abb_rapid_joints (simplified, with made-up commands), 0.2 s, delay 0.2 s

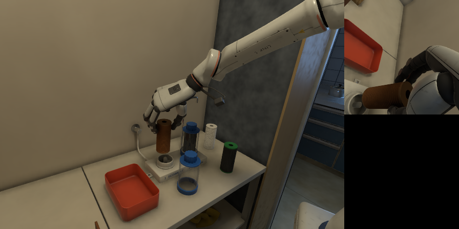R joints 12 7 113 39 37 -117, 658 -47 1015, 32 -25 -91, 63 77 1, 48, tips 22 31 176, 34 101 178, 9 100 178, -14 58 82, -30 58 74. Torso joints 496. Base. Camera 271 488 1326, 51 -78 -37, -82 -57 6
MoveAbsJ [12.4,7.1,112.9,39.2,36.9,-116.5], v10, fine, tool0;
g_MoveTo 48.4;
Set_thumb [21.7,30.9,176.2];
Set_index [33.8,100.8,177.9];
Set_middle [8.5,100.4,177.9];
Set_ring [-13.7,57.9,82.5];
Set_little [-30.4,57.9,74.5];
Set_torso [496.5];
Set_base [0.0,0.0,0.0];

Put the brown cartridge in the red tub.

MoveAbsJ [5.0,7.1,109.2,34.7,41.7,-115.8], v300, fine, tool0;
g_MoveTo 33.5;
Set_thumb [22.7,50.2,172.2];
Set_index [32.6,90.7,176.0];
Set_middle [8.9,90.4,174.6];
Set_ring [-14.1,60.2,79.1];
Set_little [-30.7,59.5,72.4];
Set_base [-0.1,-0.1,0.0];
